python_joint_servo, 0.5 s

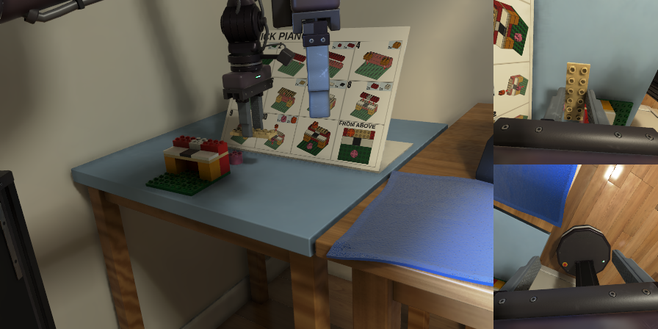R joints 4 -3 -42 99 2 -104 41, 372 45 1008, 0 0 -100, 0 -100 0, 110. L joints 35 79 -96 98 -31 -16 -107, 246 428 858, 0 0 -100, -45 -89 0, 31. Torso joints 944. Base. Camera 360 -494 1129, -13 93 -35, 99 11 -9
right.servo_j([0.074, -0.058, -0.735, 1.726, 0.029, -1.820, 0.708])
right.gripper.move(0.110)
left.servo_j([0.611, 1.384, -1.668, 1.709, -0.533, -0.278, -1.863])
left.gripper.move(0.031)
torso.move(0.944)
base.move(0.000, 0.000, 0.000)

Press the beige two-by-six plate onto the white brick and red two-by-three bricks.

right.servo_j([0.076, -0.060, -0.732, 1.722, 0.028, -1.819, 0.706])
left.servo_j([0.421, 1.552, -1.787, 1.833, -0.210, -0.278, -2.012])
left.gripper.move(0.000)
